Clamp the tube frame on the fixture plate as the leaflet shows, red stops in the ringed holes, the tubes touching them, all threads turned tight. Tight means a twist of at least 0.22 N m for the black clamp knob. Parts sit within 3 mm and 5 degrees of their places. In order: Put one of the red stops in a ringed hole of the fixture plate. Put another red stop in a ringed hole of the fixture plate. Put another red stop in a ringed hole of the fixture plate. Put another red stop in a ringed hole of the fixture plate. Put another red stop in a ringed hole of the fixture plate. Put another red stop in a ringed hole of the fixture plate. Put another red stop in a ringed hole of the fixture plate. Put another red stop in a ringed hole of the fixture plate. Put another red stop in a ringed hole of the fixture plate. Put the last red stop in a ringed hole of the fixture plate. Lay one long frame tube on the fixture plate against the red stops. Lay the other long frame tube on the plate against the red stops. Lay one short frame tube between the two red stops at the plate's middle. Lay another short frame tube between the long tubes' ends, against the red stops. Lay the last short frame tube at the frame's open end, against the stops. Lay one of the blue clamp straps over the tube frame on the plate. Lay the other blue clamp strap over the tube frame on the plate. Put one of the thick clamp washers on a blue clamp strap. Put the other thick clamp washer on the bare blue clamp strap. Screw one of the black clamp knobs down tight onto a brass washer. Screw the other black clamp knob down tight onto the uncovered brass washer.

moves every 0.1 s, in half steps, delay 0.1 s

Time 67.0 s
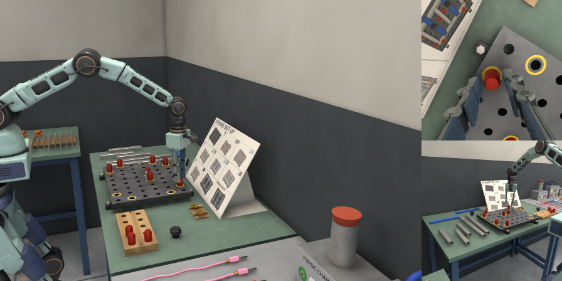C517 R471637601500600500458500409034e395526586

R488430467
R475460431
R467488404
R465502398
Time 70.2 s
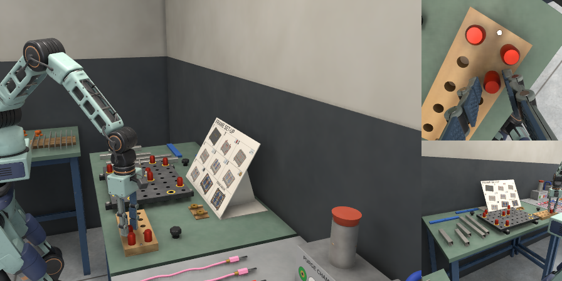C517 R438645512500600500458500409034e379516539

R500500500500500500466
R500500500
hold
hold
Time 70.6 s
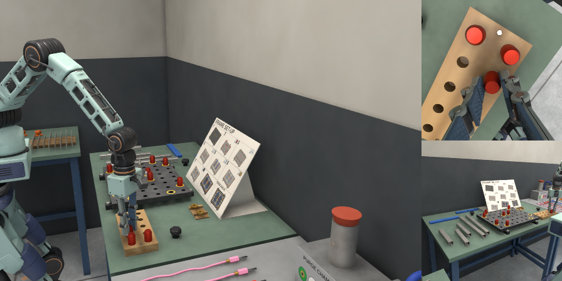C517 R438645512500600500458500409024e379516539

hold
hold
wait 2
R500482500
R499460502
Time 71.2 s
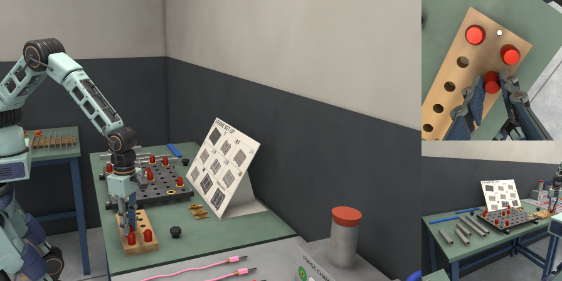C517 R438644512500600500458500409023e379516539

R497438505
R495426513
R487428538
R476442564
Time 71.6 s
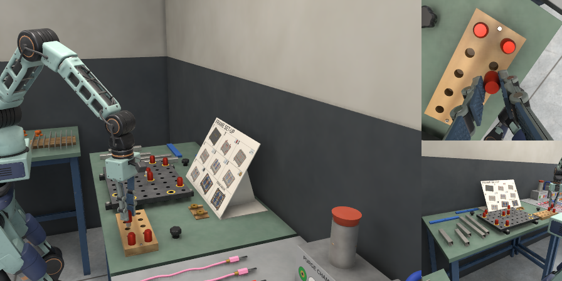C517 R437630514501600500458500409023e374508542

R469468581
R465490590
R464504592
R464506592
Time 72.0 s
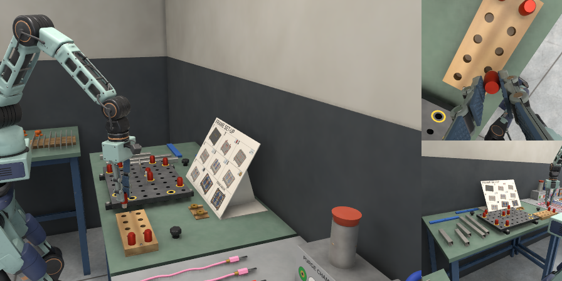C517 R430625533501600499458500409023e367498552

R464508592
R465510592
R465510592e488484532
R464510594
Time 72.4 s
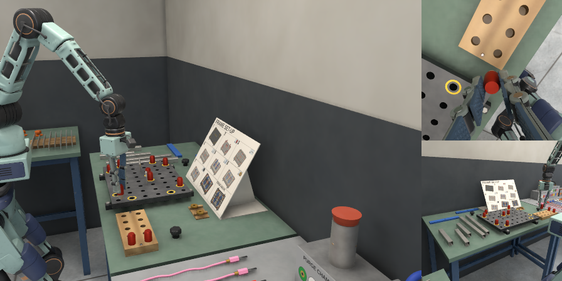C517 R422627553501600499458500409023e364493562

R465514590
R466516586
R473516569
R479516554
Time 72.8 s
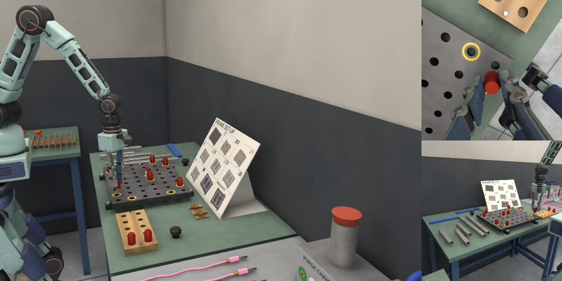C517 R415630572500600499458500409023e362490570

R486518536
R492518520
R497512510
hold
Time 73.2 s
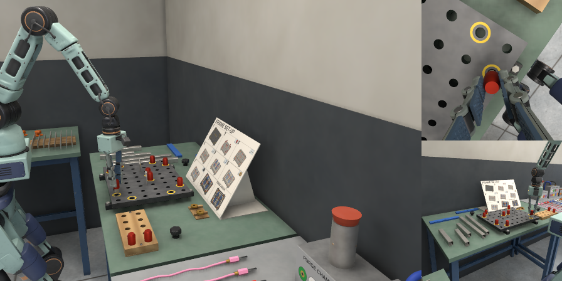C517 R412634579500600500458500409023e363491574

hold
hold
R500502500
R498508499
R498512499
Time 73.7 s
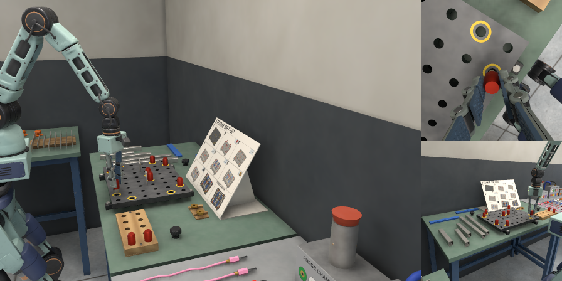C517 R412635580500600500458500409023e364491574

R500516500
R500518500
R500518500
R500516500
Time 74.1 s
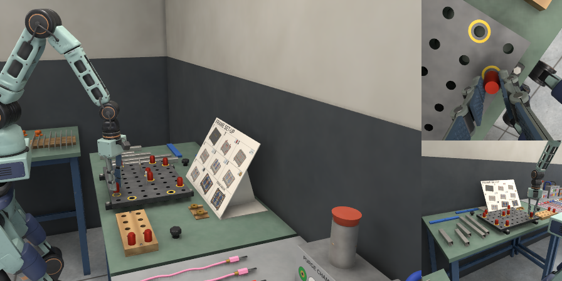C517 R412638579500600500458500409023e366493574

R500512500
R500506500
hold
hold
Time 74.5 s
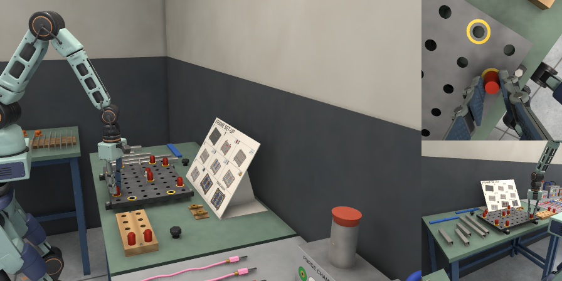C517 R412641580500600500458500409023e369495575

R500500500500500500511
hold
hold
hold
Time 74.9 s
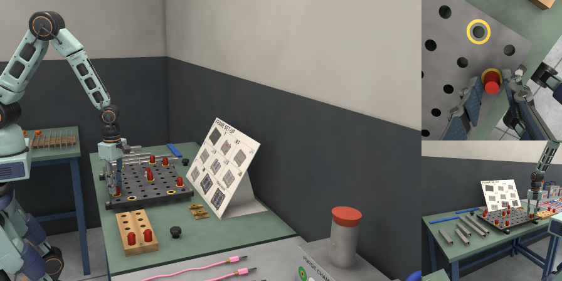C517 R412641580500600500458500409034e369495575

R500496500
R500480500
R501458498
R506436488
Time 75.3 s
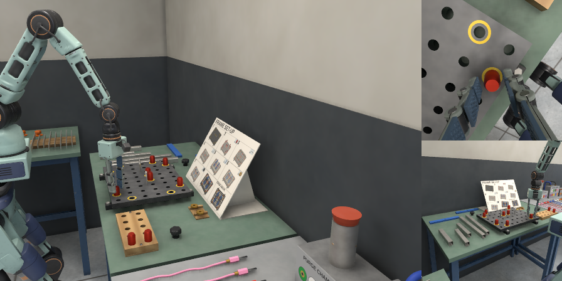C517 R412638579500600500458500409034e367494575

R516426470
R531442444
R546464420
R553484406
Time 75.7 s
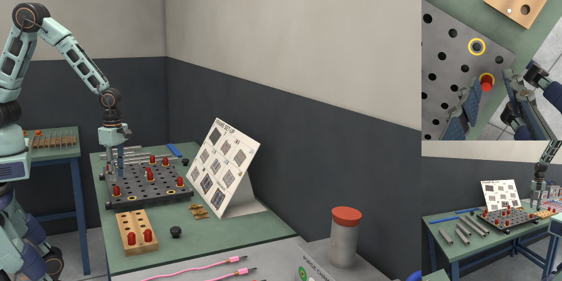C517 R417624571500600500458500409034e358488572

R555496403
R554506404e535530450
R554512404
R552514405
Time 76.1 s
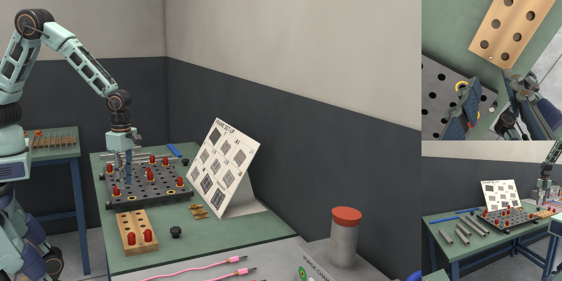C517 R429624549500600500458500409034e365493562

R553516406
R553518406
R553520406
R553520408
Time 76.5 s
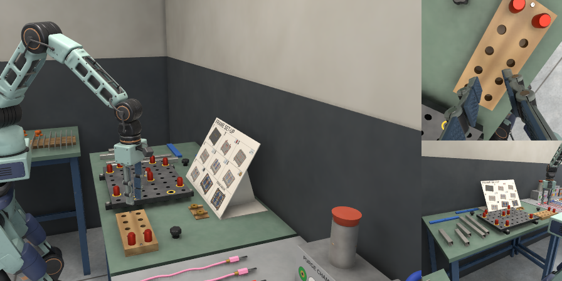C517 R441628528499600501458500409034e373503551

R551522411
R544524424
R536524440
R523524460
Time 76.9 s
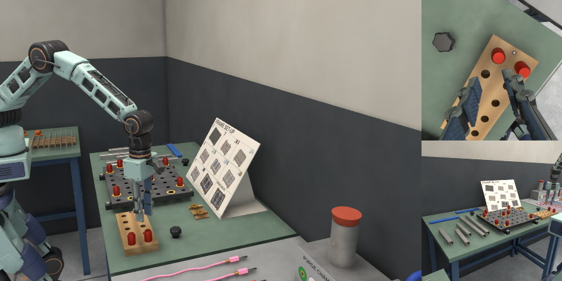C517 R451633510499600501458500409034e381517541

R512520477
R506512489
hold
hold
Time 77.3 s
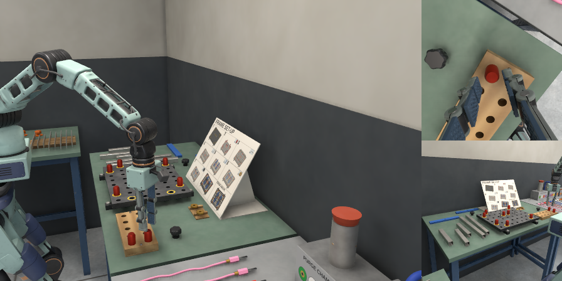C517 R454636505500600500458500409034e384524538

hold
R500514500
R500528500
R500530500
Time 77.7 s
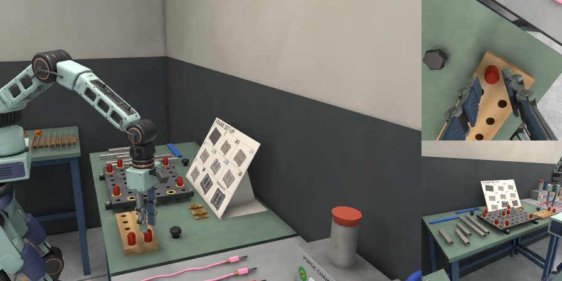C517 R454638505500600500458500409034e385524538

R500524500
R499518502
R500514500
R500510500
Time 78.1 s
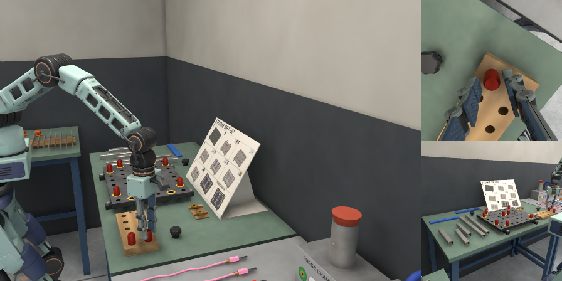C517 R454643506500600500458500409034e386527537

R500508500
hold
hold
R500500500500500500466
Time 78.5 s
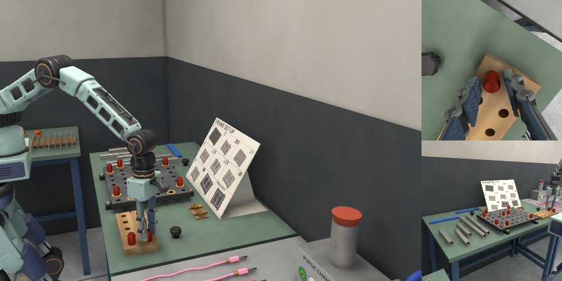C517 R454645505500600500458500409034e386528537

hold
hold
hold
hold
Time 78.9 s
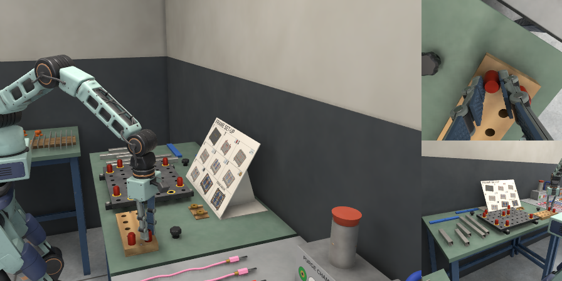C517 R454645505500600500458500409023e386528537

hold
R500482500
R502460501
R502436505
R502422514
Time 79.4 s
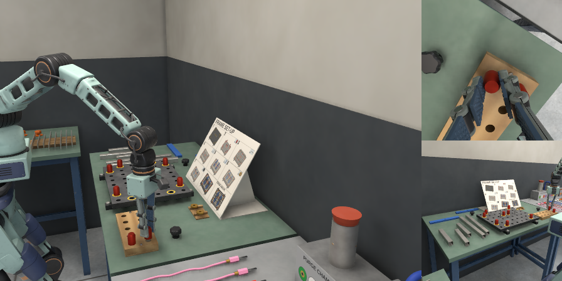C517 R454641505500600500458500409023e385526538

R504424540
R506434566
R510458584e491464538
R510480593
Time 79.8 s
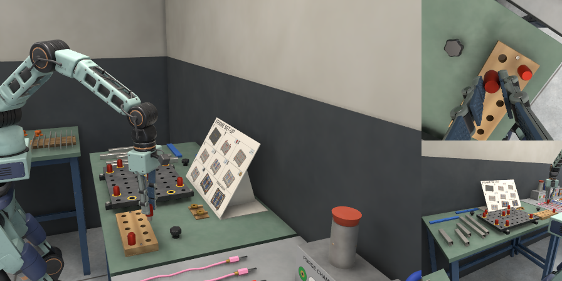C517 R455625514501600500458500409023e382516544

R511492600
R512494603
R512496603
R510498598
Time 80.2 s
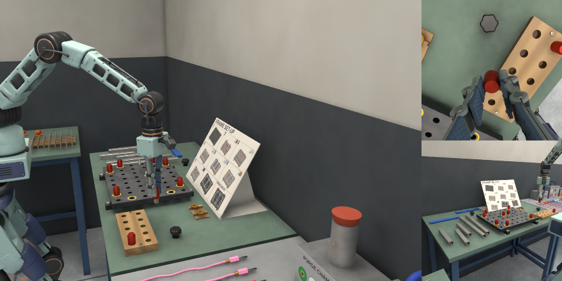C517 R457622536500600500458500409023e382510554

R509498599
R510500602
R511504600
R512510599
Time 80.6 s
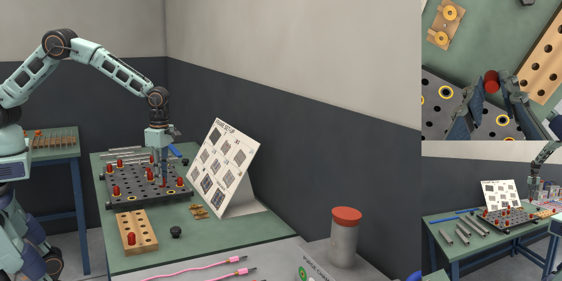C517 R459622558500600500458500409023e383509565

R511518596
R509528591
R509534570
R506538546
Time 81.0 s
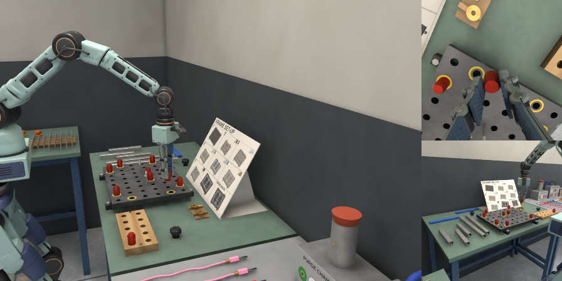C517 R462626579500600499458499409023e386511575

R502534522
R502528510
R501514503
R499504502
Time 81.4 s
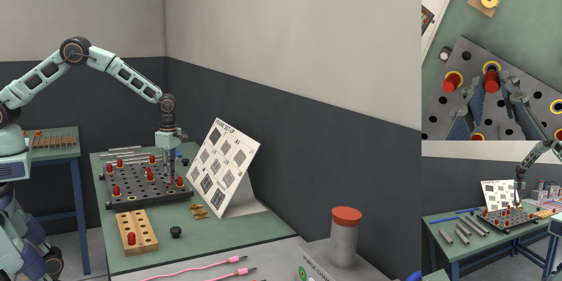C517 R463633586500600500458500409023e389516578

R498500499
hold
hold
hold
R501504498
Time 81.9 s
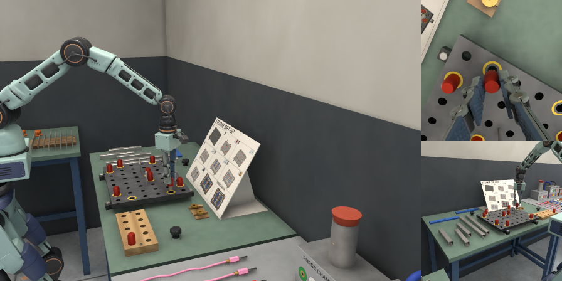C517 R463634586500600500458500409023e390516578

R502510496
R502516496
R501516498
R500516500
